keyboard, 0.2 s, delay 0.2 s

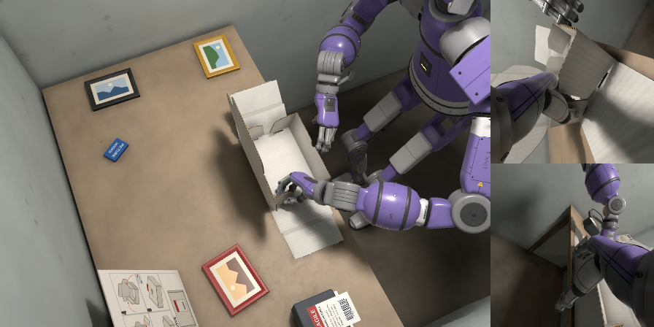R 227 1244 713, -24 95 -19, 15 -16 -98, 96, tips 15 -13 123, 21 105 125, 4 107 125, -12 106 122. L 113 1254 510, -60 78 -21, 33 0 -95, 0, tips 15 -38 124, 21 -50 126, 5 -50 125, -12 -50 121. Base. Camera 2092, 0 90 44, 100 0 0

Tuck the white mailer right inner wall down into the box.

R> ring -1 1 0
